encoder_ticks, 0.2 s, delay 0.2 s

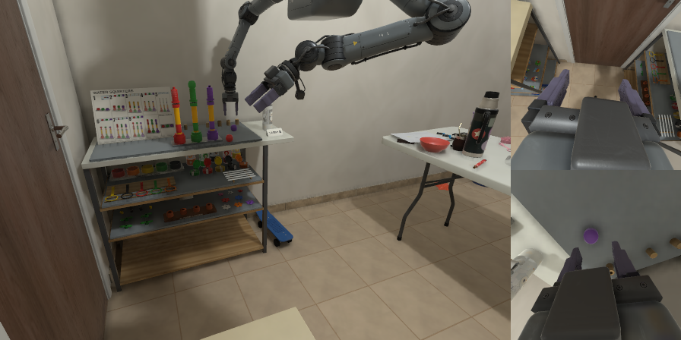R joints 51 72 -114 84 -29 -7 25, 268 -525 943, 0 0 -100, 97 -23 0, 58. L joints -47 43 -3 134 10 -38 36, 357 321 1162, 78 0 -62, 0 -100 0, 94. Torso joints 731. Base. Camera 587 1146 1326, -25 -88 -41, -96 27 0
2634,2862,752,3009,1722,1972,2334,58,1515,2532,2019,3578,2166,1618,2453,94,731,0,0,2048

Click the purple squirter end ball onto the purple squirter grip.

2572,2808,746,2936,1785,1990,2338,58,1515,2532,2019,3577,2166,1618,2453,94,731,0,0,2048
